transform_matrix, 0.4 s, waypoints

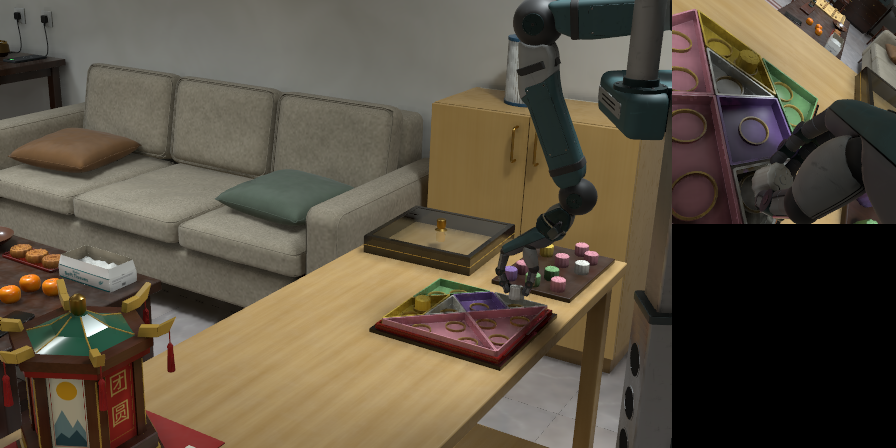R 164 319 63, -15 0 -99, 54 84 -8, 25, tips 16 26 125, 22 66 125, 4 67 125. Base. Camera -1663 601 834, 94 5 -33, 6 -100 1
matrix: -0.829 0.539 -0.151 0.164 0.545 0.839 0.002 0.319 0.128 -0.080 -0.989 0.063; gripper: 0.025; thumb: 0.016 0.026 0.125; index: 0.022 0.066 0.125; middle: 0.004 0.067 0.125
base: 0.000 0.000 0.000

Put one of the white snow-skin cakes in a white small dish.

matrix: -0.829 0.539 -0.152 0.163 0.544 0.839 0.002 0.320 0.128 -0.080 -0.988 0.047; gripper: 0.024; thumb: 0.016 0.028 0.125; index: 0.022 0.065 0.125; middle: 0.004 0.066 0.125
